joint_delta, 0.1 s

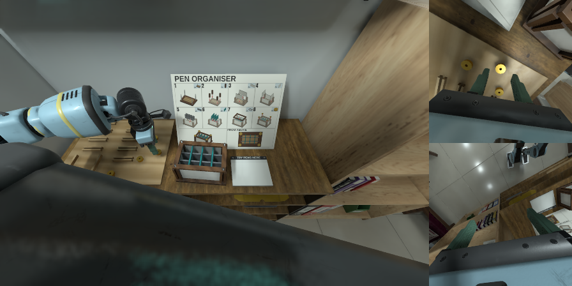R joints 17 120 29 130 -50 90 -132, 290 -321 359, 0 0 -100, 0 100 0, 110. L joints 81 66 -76 115 -104 85 -11, 409 338 61, -1 0 -100, -86 -52 1, 48. Torso joints 472. Base. Head 15 53. Camera 141 19 543, 58 15 -80, 26 -97 0

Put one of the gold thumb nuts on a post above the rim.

L485493490489483481450500 B500500500
